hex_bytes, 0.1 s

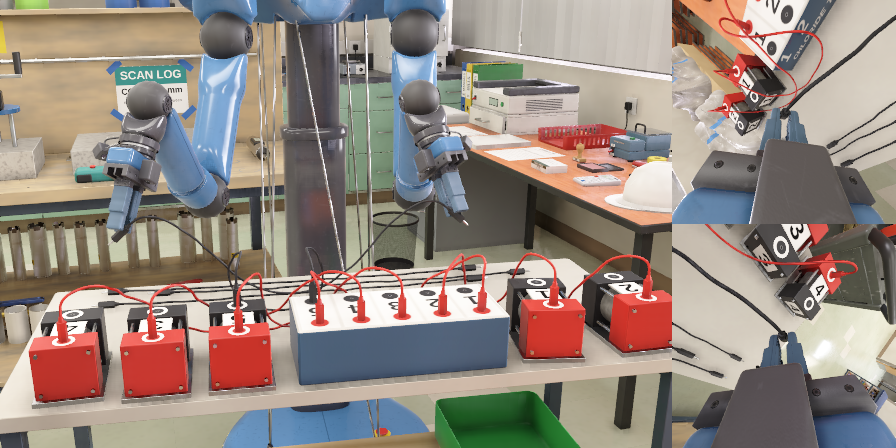R -372 362 1198, -18 86 -48, -30 -51 -81, 13. L 215 367 1298, 26 82 -51, -45 57 69, 13. Base. Camera 1399, 0 29 96, 100 1 0

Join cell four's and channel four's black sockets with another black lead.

7EC89083983388489BFFF8F07EF8067BC89274FFFF800800800
